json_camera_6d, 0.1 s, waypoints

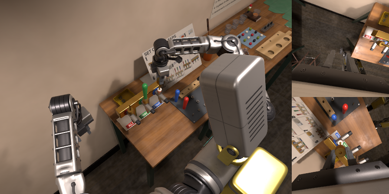R 71 -90 1016, 3 57 82, 29 78 -55, 32. L -237 144 758, 3 57 82, 72 -59 38, 34. Base. Camera 1052, -3 -57 -82
{"right": {"position": [0.071, -0.090, 1.016], "rotation": [0.957, -0.255, 0.142, 0.290, 0.783, -0.550], "gripper": 0.032}, "left": {"position": [-0.237, 0.144, 0.758], "rotation": [-0.698, -0.579, 0.422, 0.716, -0.585, 0.381], "gripper": 0.034}, "base": [0.000, 0.000, 0.000]}

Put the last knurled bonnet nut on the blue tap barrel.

{"right": {"position": [0.072, -0.086, 1.021], "rotation": [0.954, -0.261, 0.150, 0.300, 0.780, -0.549], "gripper": 0.000}, "left": {"position": [-0.237, 0.143, 0.758], "rotation": [-0.702, -0.576, 0.419, 0.711, -0.591, 0.381], "gripper": 0.034}, "base": [0.000, 0.000, 0.000]}
